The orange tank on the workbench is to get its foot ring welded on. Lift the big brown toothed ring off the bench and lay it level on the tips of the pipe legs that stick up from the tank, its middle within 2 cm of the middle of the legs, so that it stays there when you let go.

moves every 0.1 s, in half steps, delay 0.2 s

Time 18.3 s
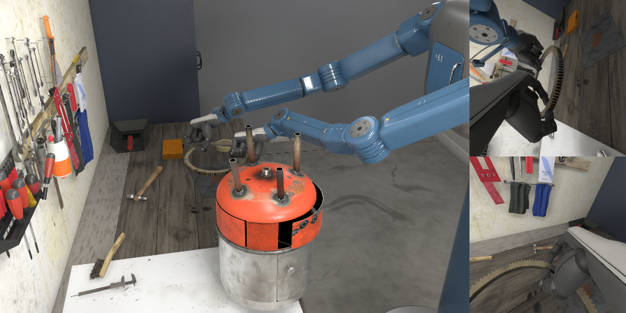C528 R447729696470589467423497564005t525546654i526580657m509564589r485561579l469559573e600653716 L494728655459584464577511437004t525452654i528417657m509436589r486439579l469441572e597651561

R504444498e484448486 L506444498e500446518
R504444498e484450486 L506446498e500446518
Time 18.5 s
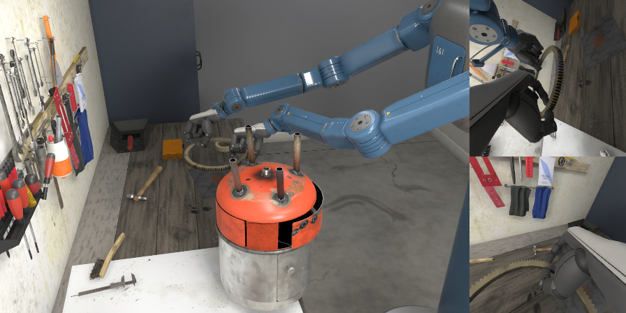C528 R448725696470589467423497564005t525546654i526580657m509564589r485561579l469559573e600649716 L494723655459584464577511437004t525451654i528417657m509436589r486439579l469441572e598646561

R506448498e486452484 L506448498e503448520
R506454498e483452480 L506454498e505448522
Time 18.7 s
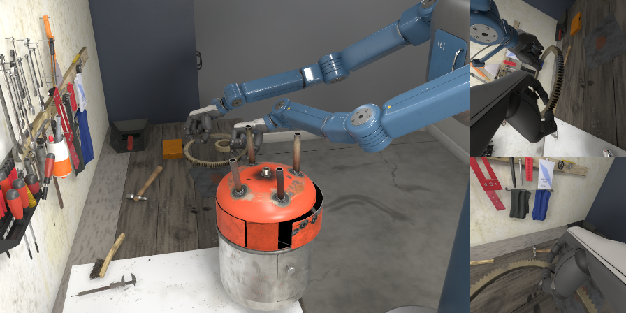C528 R447720696470589467423497564005t525546654i526580657m509564589r485561579l469559573e600644716 L494718655459584464577511437004t525451654i528417657m509436589r486439579l469441572e598642561

R506462498e483458480 L506462498e505454522
R506470496e481470480 L506470496e501468522
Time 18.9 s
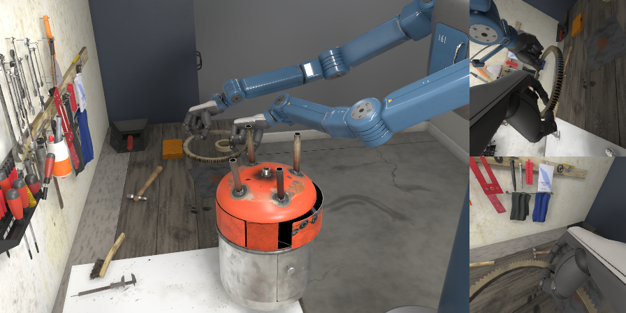C528 R447715696470589467423497564005t525546654i526580657m509564589r485561579l469559573e600639716 L494714655459584464577511437004t525452654i528417657m509436589r486439579l469441572e598637562

R506478498e484482482 L506478496e498482518
Re484490484 Le500488518
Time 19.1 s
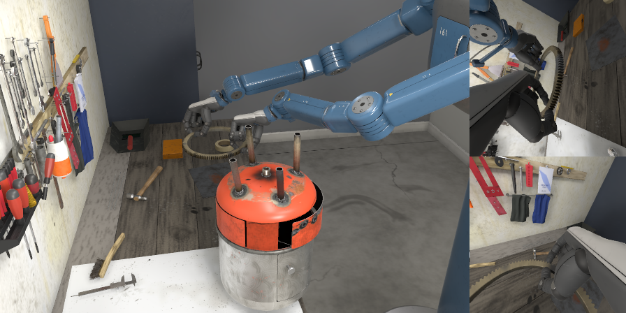C528 R447713696470589467423497564005t525546654i526580657m509564589r485561579l469559573e600636716 L494711655459584464577511437004t525452654i528417657m509436589r486439579l469441572e598634562

hold
L506490498
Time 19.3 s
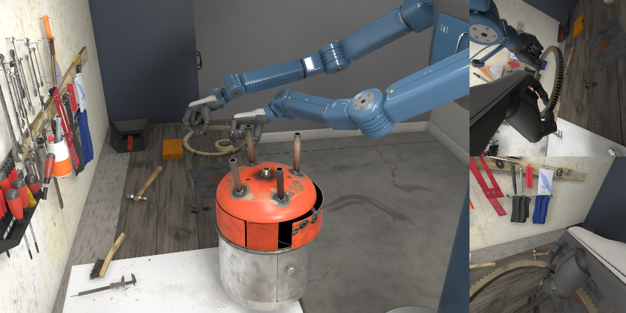C528 R448712696470589467423497564005t525546654i526580657m509564589r485561579l469559573e600635716 L494710655459584464577511437004t525451654i528417657m509436589r486439579l469441572e598633562

L506488498
hold
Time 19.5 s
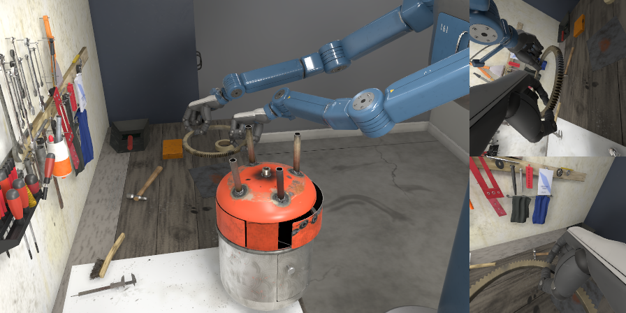C528 R447712696470589467423497564005t525546654i526580657m509564589r485561579l469559573e600635716 L494710655459584464577511437004t525451654i528417657m509436589r486439579l469441572e598633562

R506488498
R506482496 L506484496
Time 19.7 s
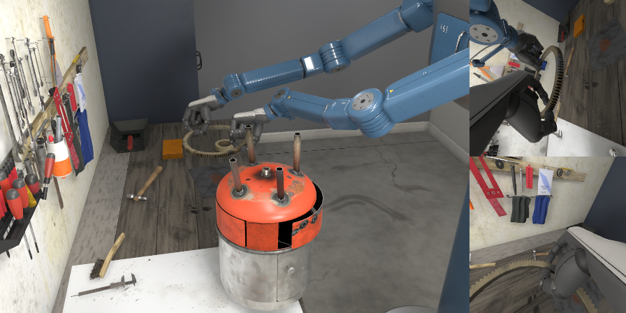C528 R447712696470589467423497564005t525546654i526580657m509564589r485561579l469559573e600635716 L494710655459584465577511437004t525451654i528417657m509436589r486439579l469441572e598633562

R506474496 L506476496
R504464498 L506464496
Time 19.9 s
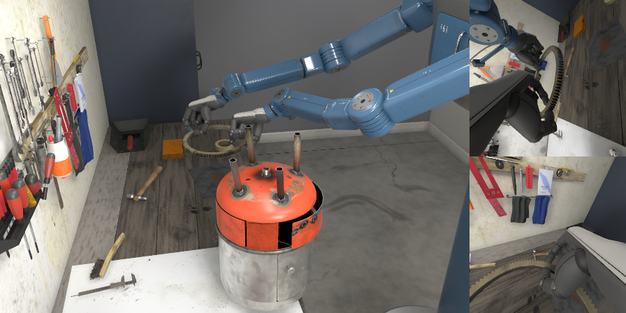C528 R447712696470589467423497564005t525546654i526580657m509564589r485561579l469559573e600635716 L494710655459584465577511437004t525451654i528417657m509436589r486439579l469441572e598633562

R504454498 L506454498
R504440496 L506440496
